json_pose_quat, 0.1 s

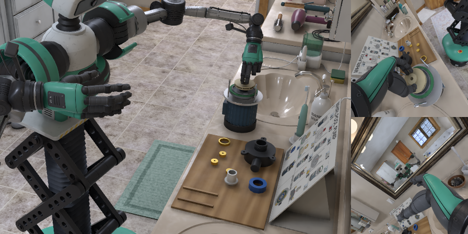R 427 -334 585, 31 95 -4, 95 -31 6, 96, tips 15 -12 123, 21 106 124, 4 106 125, -13 107 122, -28 104 102. L 402 572 213, -2 1 -100, -36 93 1, 35, tips 16 -22 124, 24 -72 126, 7 -71 125, -10 -41 61, -22 -40 55. Base. Camera 1015 -1106 1077, -41 75 -51, 87 50 4
{"right": {"position": [0.427, -0.334, 0.585], "rotation": [0.389, -0.570, -0.443, -0.572], "gripper": 0.096, "thumb": [0.015, -0.012, 0.123], "index": [0.021, 0.106, 0.124], "middle": [0.004, 0.106, 0.125], "ring": [-0.013, 0.107, 0.122], "little": [-0.028, 0.104, 0.102]}, "left": {"position": [0.402, 0.572, 0.213], "rotation": [0.009, 0.181, -0.984, -0.004], "gripper": 0.035, "thumb": [0.016, -0.022, 0.124], "index": [0.024, -0.072, 0.126], "middle": [0.007, -0.071, 0.125], "ring": [-0.010, -0.041, 0.061], "little": [-0.022, -0.040, 0.055]}, "base": [0.000, 0.000, 0.000]}

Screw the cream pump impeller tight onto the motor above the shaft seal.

{"right": {"position": [0.426, -0.334, 0.585]}, "left": {"position": [0.402, 0.571, 0.214], "rotation": [0.009, 0.418, -0.908, -0.001], "gripper": 0.039, "thumb": [0.016, -0.020, 0.124], "index": [0.024, -0.074, 0.126], "middle": [0.007, -0.075, 0.125], "ring": [-0.010, -0.040, 0.064], "little": [-0.022, -0.040, 0.057]}}
